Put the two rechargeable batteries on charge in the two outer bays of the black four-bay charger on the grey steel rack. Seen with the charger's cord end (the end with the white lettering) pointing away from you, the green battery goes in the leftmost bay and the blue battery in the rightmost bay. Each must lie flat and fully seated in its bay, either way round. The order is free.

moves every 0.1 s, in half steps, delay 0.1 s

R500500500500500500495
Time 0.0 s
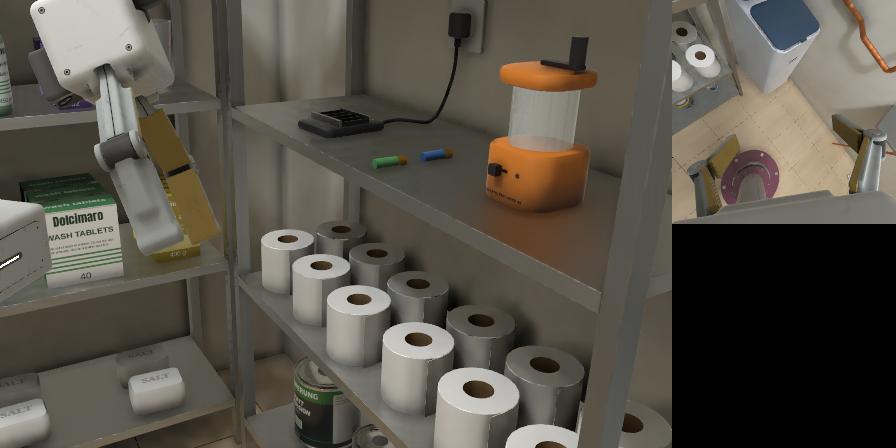C522 R473552364538587468501465406144

R503500510503498501500
R507502523505498502482
R517502552510494502500
R527504580515490504481
R536506607521486505500
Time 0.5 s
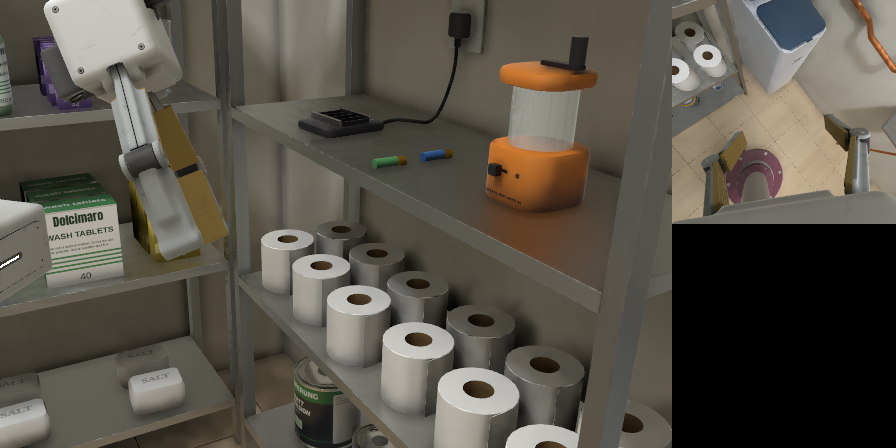C522 R475552369538588472503468405122

R543508621523484506482
R546508631523484506500
R546508636522484504483
R546508636520484504500
R544508637517484503483
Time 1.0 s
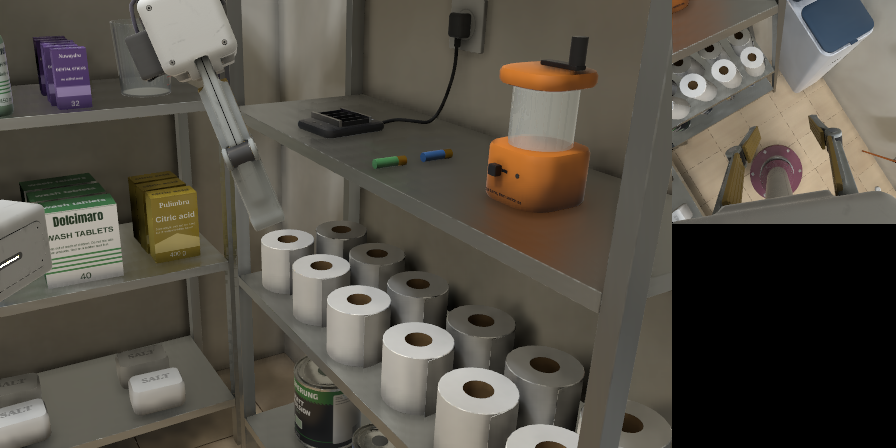C522 R484554396537592489514483402081

R545508634516484501500
R545508634514484502483
R545508634513484500500
R546506636511484499488
R546506636511486495500
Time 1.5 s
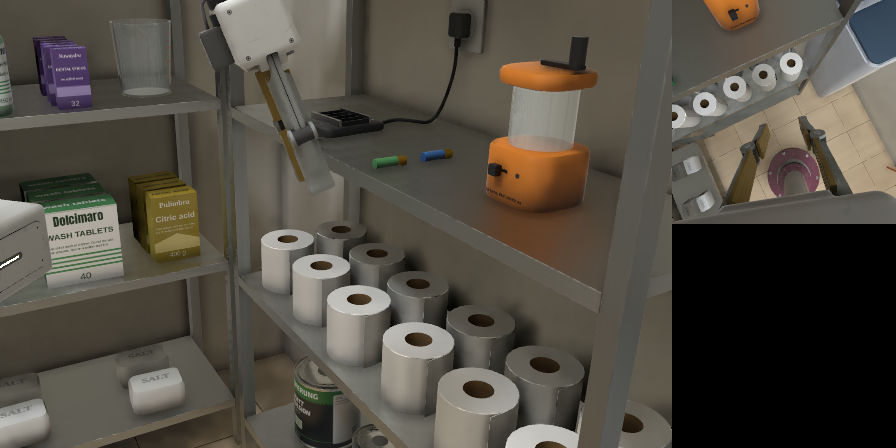C522 R494555424536593503525493404047

R548506635511486495500
R545506634510486493500
R547506633509486491500
R545506634508486489500
R547506633510486488500
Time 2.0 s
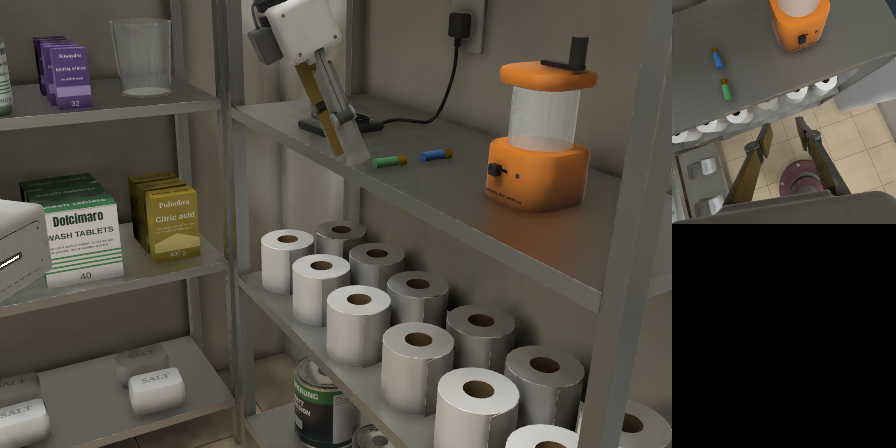C522 R504556453539591512535497406042

R545506630511486486500
R544506623512488485500
R536506603511490486500
R527504576508492489500
R515502544
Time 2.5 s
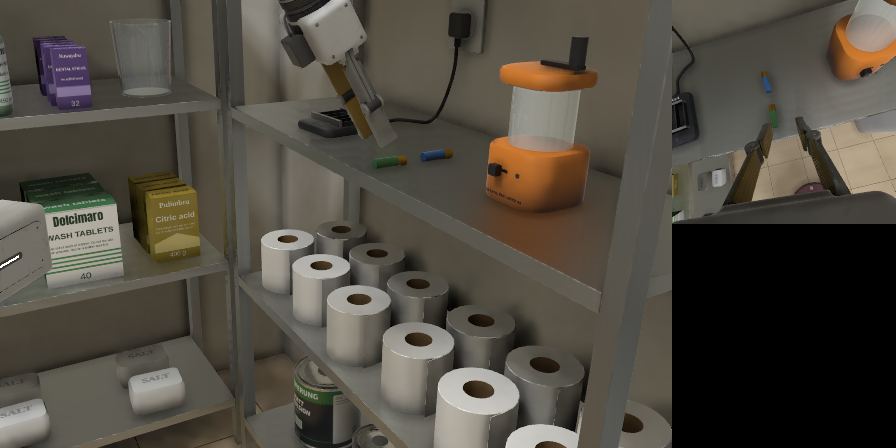C522 R513558479546586521543499410042

R508500521
hold
R501500502502500499500
R500500500
hold
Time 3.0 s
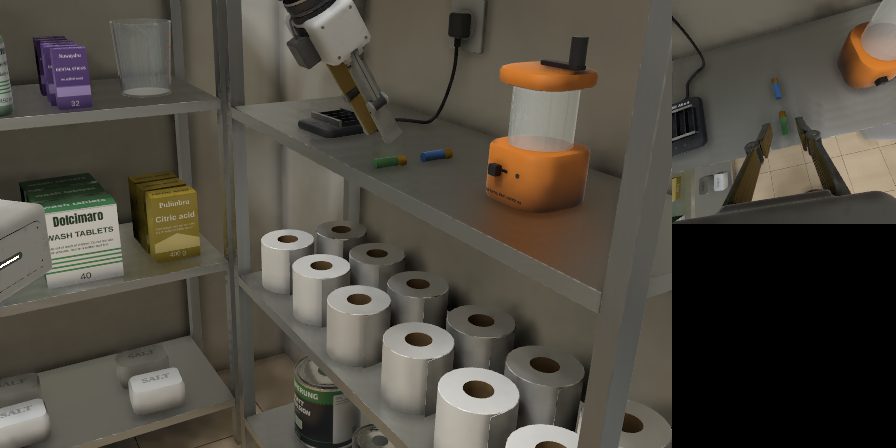C522 R514558483547585523544500410042

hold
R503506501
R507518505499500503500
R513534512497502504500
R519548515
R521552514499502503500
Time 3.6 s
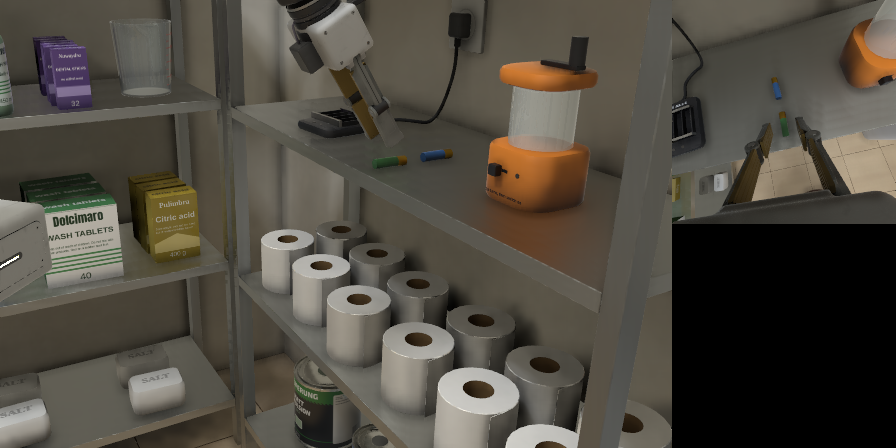C522 R515560484547585523544500410042

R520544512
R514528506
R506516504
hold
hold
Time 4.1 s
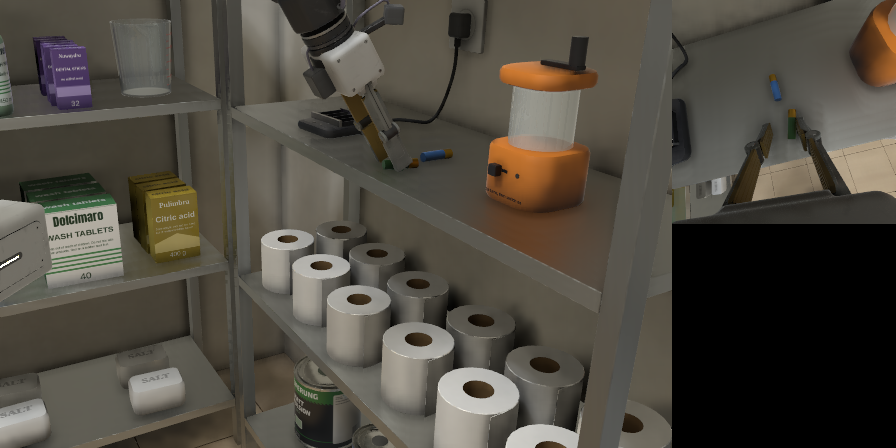C522 R519568486546586522543500410042

hold
R509502495503512501500
R516500492504524503497
R523500488505534502500
R521500489505532502500
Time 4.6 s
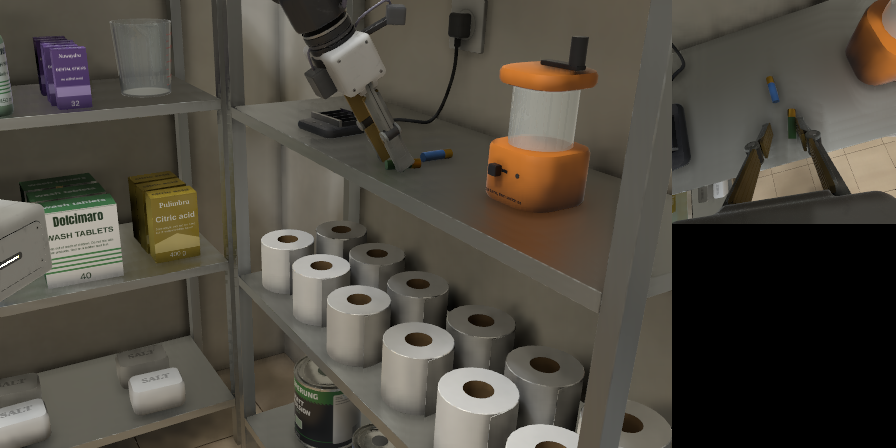C522 R520568486547586520538501408042

R514500493503522501500
hold
hold
hold
hold
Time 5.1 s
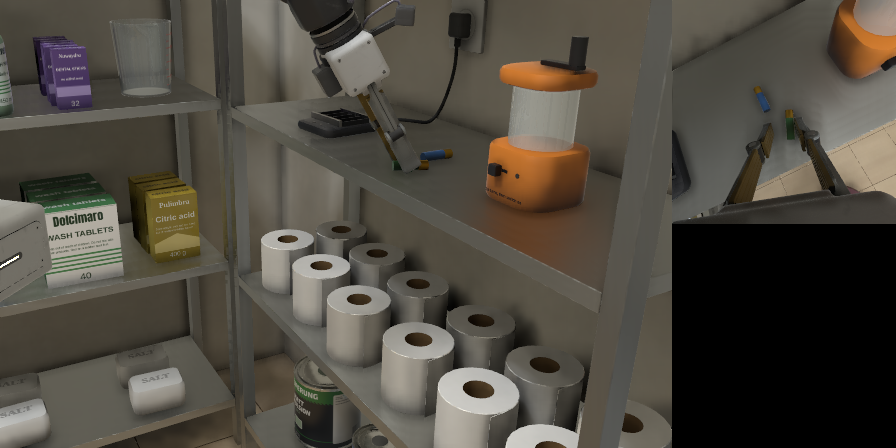C522 R522568484548586515524503403038

R502500499502500499503
hold
hold
hold
R506502495500510500500
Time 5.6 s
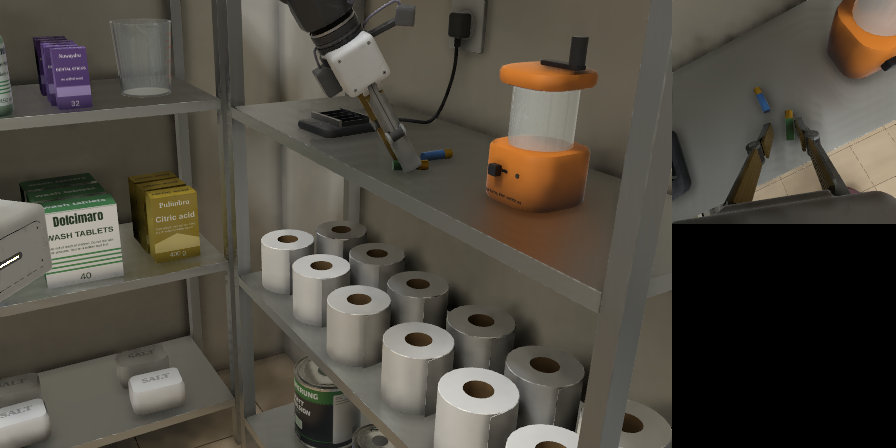C522 R523568484549586515524504403041

R512502492498518501500
R516502492500522500500
R514502493500520500500
R511500495500514500500
hold
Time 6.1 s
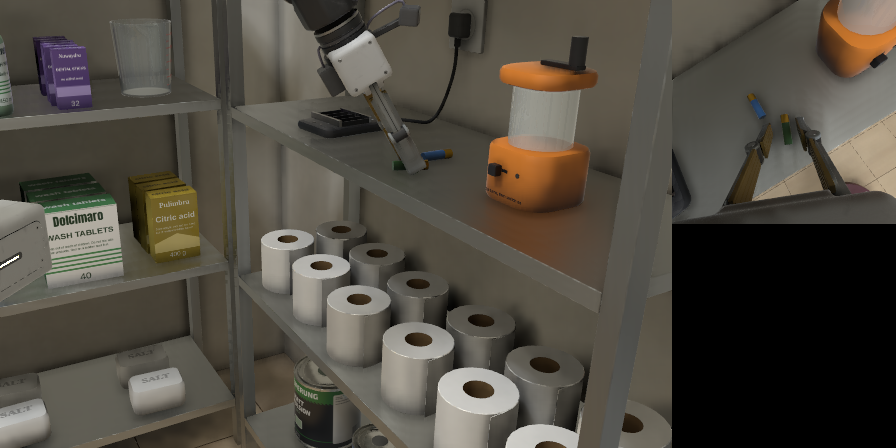C522 R525568483550586510513504401041

hold
hold
R500500500501500497467
hold
R498500501500500500500
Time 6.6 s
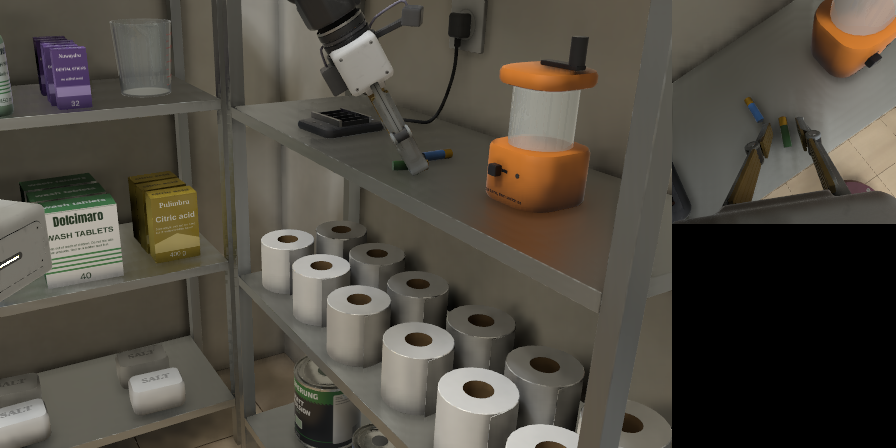C522 R525568482550586508510503401042

hold
hold
hold
hold
hold
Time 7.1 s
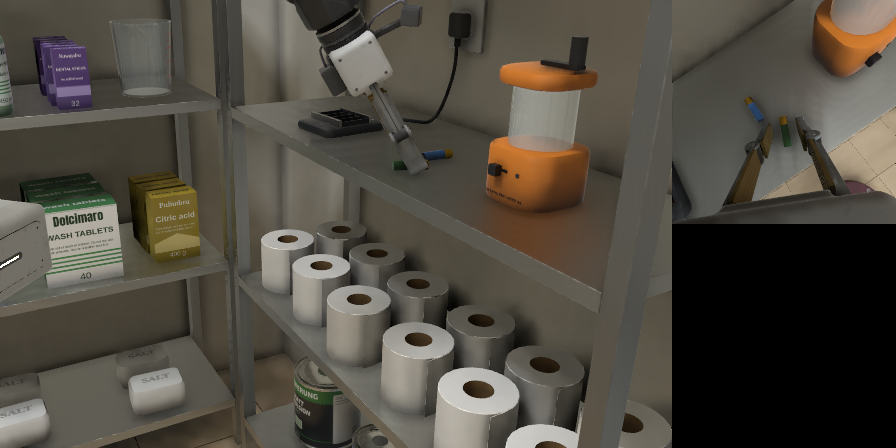C522 R525568483550586508510503401041

hold
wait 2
R493488499
R482472500500500500504
R465448515500496500500
R449436537500490500500
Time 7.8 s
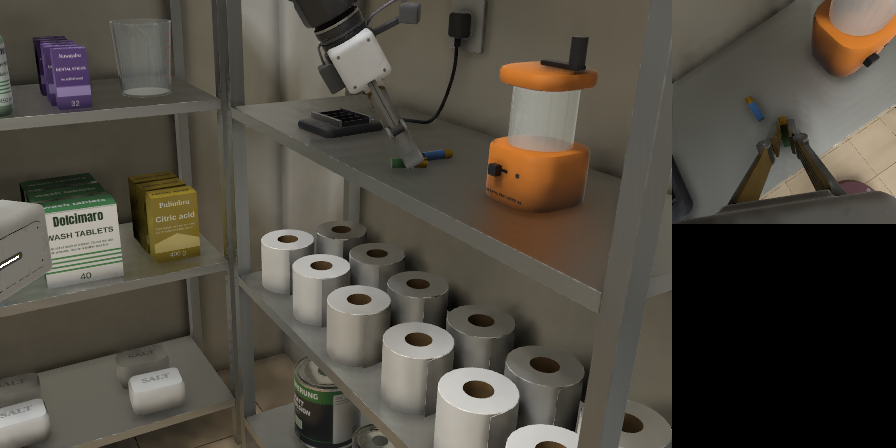C522 R524566482550586508510503401013

R444446575499482503500
R448470605499476503500
R453492629499472503500
R456500634501472502500
R458500638501470502500
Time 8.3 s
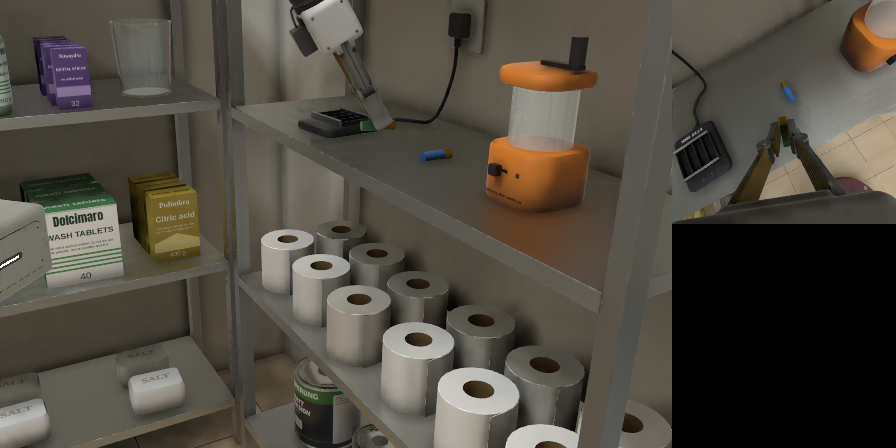C522 R514557498548587513522503403013

R457500636501470502500
R458500638502470499500
R457502636502470499500
R460502630504472498500
R462502620504472498500
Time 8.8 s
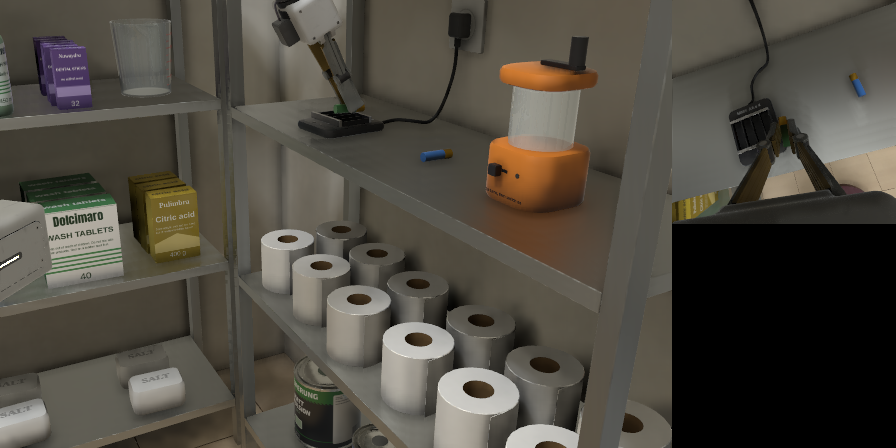C522 R504557528543587523543503410013

R471504593504478498500
R480508566502484499500
R490506534
hold
R499500503
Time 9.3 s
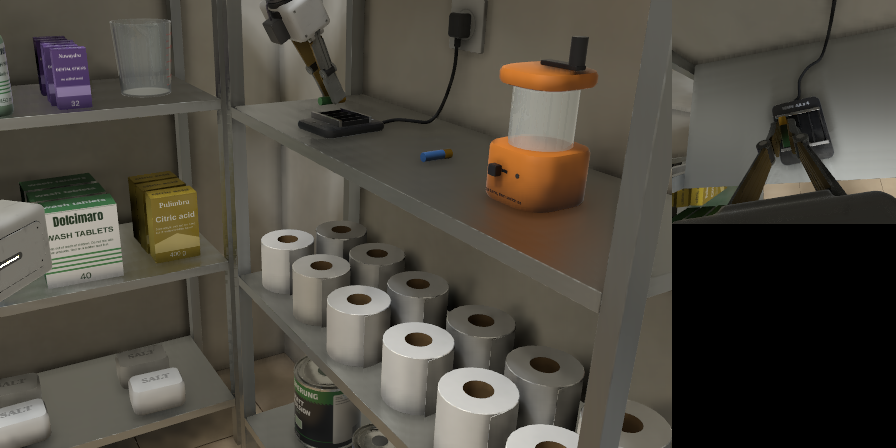C522 R498558547540586530556503417013

hold
hold
R499508498
R498516496
R498522496
R499520498
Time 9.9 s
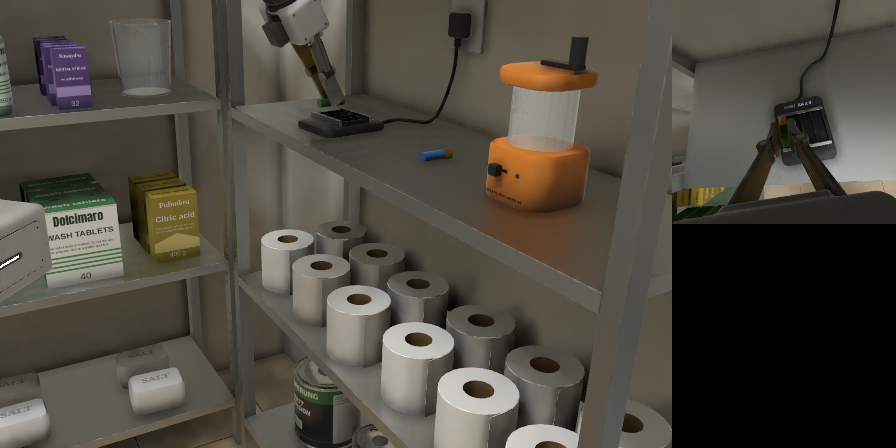C522 R498560547540586531556504417013

R500514500
R500506500
hold
R499504498500500500500
hold
hold
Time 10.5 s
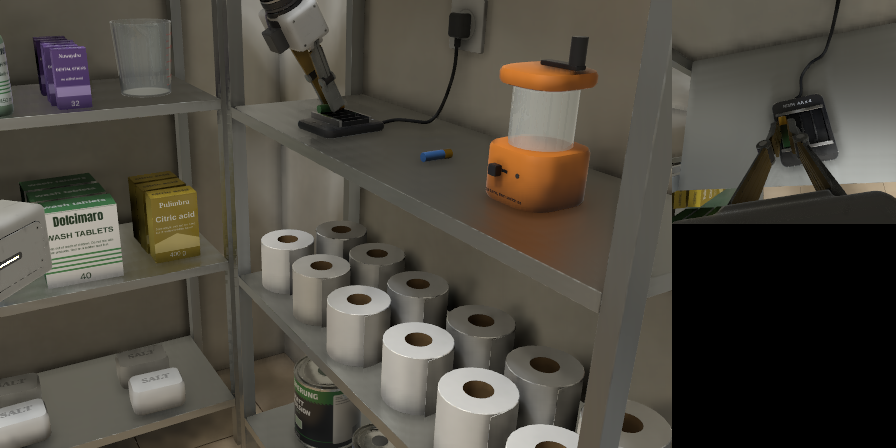C522 R498562547540586531556504417013

R500504500500500500510
R500504500500500500508
hold
hold
R502498499
